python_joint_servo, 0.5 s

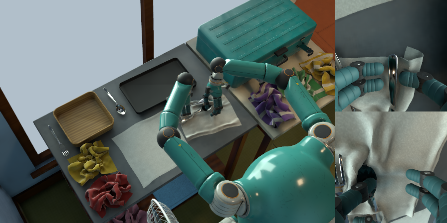R joints 104 43 -63 74 106 -92 -124, 535 -43 810, -32 28 -91, -94 1 33, 41, tips 0 -30 146, 12 29 147, -12 28 146. L joints 111 36 -74 64 -93 87 36, 624 57 780, 1 0 -100, 96 -27 1, 18, tips 0 18 130, 12 -17 131, -12 -17 131. Torso joints 352. Base. Camera -211 707 2466, 43 -29 -85, -53 -85 2
right.servo_j([1.817, 0.758, -1.107, 1.284, 1.851, -1.601, -2.158])
right.gripper.move(0.041)
right.move_thumb(0.000, -0.030, 0.146)
right.move_index(0.012, 0.029, 0.147)
right.move_middle(-0.012, 0.028, 0.146)
left.servo_j([1.939, 0.628, -1.288, 1.112, -1.632, 1.518, 0.633])
left.gripper.move(0.018)
left.move_thumb(0.000, 0.018, 0.130)
left.move_index(0.012, -0.017, 0.131)
left.move_middle(-0.012, -0.017, 0.131)
torso.move(0.352)
base.move(0.000, 0.000, 0.000)

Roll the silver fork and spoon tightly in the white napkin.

right.servo_j([1.798, 0.786, -1.103, 1.313, 1.855, -1.606, -2.157])
right.gripper.move(0.043)
right.move_thumb(0.000, -0.032, 0.146)
right.move_index(0.012, 0.028, 0.147)
left.servo_j([1.930, 0.622, -1.294, 1.105, -1.635, 1.511, 0.630])
left.gripper.move(0.025)
left.move_thumb(0.000, 0.021, 0.132)
left.move_index(0.012, -0.020, 0.132)
left.move_middle(-0.012, -0.022, 0.134)
